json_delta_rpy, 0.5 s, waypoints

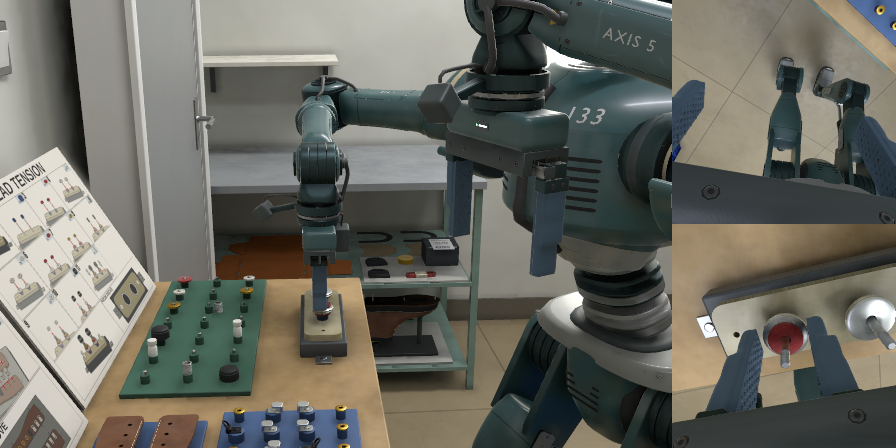R 330 -244 71, 0 0 -100, -40 -92 0, 34. L 359 211 301, 0 0 -100, 0 -100 0, 110. Base. Camera 772 729 518, -42 -86 -30, -90 44 -1

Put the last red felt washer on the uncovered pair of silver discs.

{"right": {"position": {"x": 64.3, "y": -88.6, "z": 10.0}, "rotation": {"roll": 0.0, "pitch": 0.0, "yaw": -0.1}, "grip": 0.35}, "left": {"position": {"x": 0.1, "y": 0.0, "z": 0.0}}, "base": {"forward": -0.1, "left": -0.2, "turn_left": 0.0}}
